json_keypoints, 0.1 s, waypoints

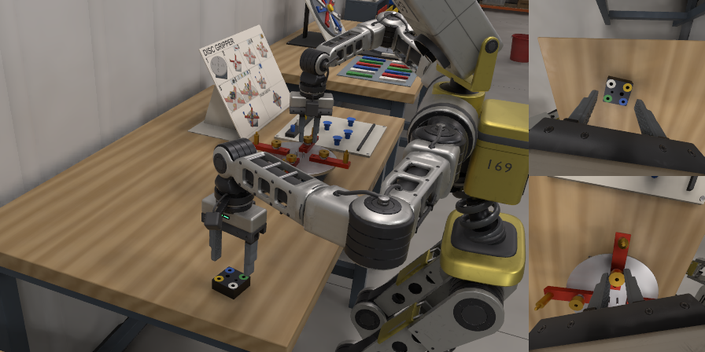R 399 -162 89, 0 0 -100, -93 -37 0, 25. L 355 404 63, 0 0 -100, 98 -20 0, 65. Base. Camera 11 1158 662, 32 -83 -45, -92 -38 5
{"right": {"points": [399.1, -162.4, 209.1, 419.8, -154.2, 89.0, 378.2, -170.8, 89.1]}, "left": {"points": [355.1, 403.5, 182.6, 396.8, 395.0, 62.7, 313.9, 412.4, 62.5]}, "base": [0.0, 0.0, 0.000]}

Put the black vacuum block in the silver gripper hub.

{"right": {"points": [399.0, -161.5, 210.5, 408.3, -164.3, 90.4, 389.1, -158.0, 90.5]}, "left": {"points": [354.4, 403.7, 182.9, 396.2, 395.2, 63.0, 313.3, 412.5, 62.8]}}
